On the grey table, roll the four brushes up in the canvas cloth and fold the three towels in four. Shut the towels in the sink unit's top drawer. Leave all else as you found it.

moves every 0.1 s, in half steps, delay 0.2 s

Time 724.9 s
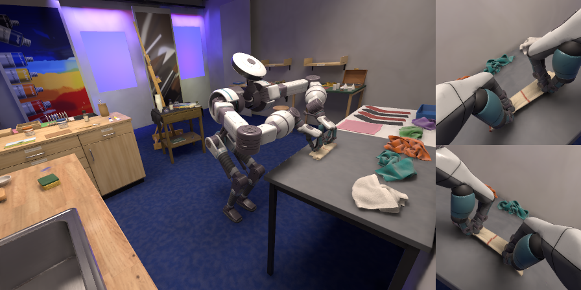C524 R642643523517598498573486433000t520551653i531562655m505561654e531592459 L668643543496599486448510585000t520454653i530438655m506438653e696570681

Rt499444501i501558500m500561500 Lt501557498i500437498m500441499
Rt501450495i498540496 Lt501542495
Ri498524494m500522495 Li500476495m501480496
hold
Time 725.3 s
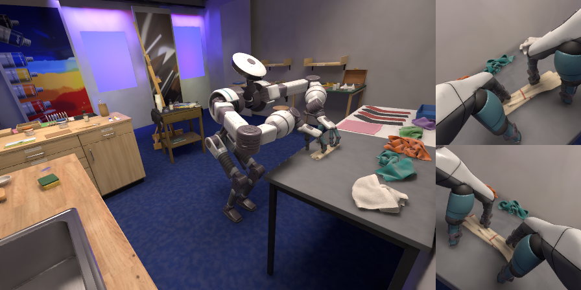C524 R642643523517598498573486433089t520505656i532612658m505617658e531592459 L668643543496599486448510585098t521502655i530386658m505382657e696570681

Rt500496499m500503499 Li500494498
hold
hold
hold
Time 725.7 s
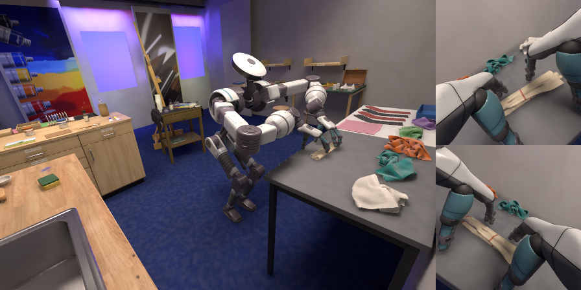C524 R642643523517598498573486433119t521486652i529624655m505630654e531592459 L668643543496599486448510585119t522513652i530371654m506370655e696570681

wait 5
R500496500 L500498500
R500490502 L498490502
R498484502 L498482502
R498480502 L498480502
